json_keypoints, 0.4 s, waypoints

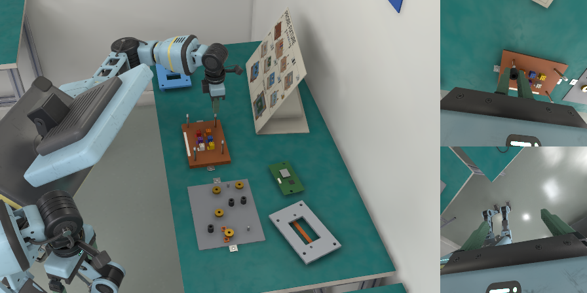R 328 -281 347, 0 0 -100, 0 -100 0, 110. L 346 595 109, 0 0 -100, 46 -89 0, 17. Base. Camera 785 -789 1337, -21 68 -70, 96 29 0
{"right": {"points": [328.1, -280.7, 467.0, 328.2, -215.6, 347.0, 328.2, -345.6, 347.0]}, "left": {"points": [346.1, 595.2, 229.2, 354.7, 579.0, 109.2, 337.8, 611.5, 109.2]}, "base": [0.0, 0.0, 0.000]}

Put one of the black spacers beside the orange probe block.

{"right": {"points": [328.2, -280.8, 467.0, 328.3, -215.8, 347.0, 328.3, -345.8, 346.9]}, "left": {"points": [346.8, 594.6, 223.1, 351.8, 586.2, 103.1, 342.6, 604.0, 103.1]}, "base": [0.0, 0.1, 0.000]}
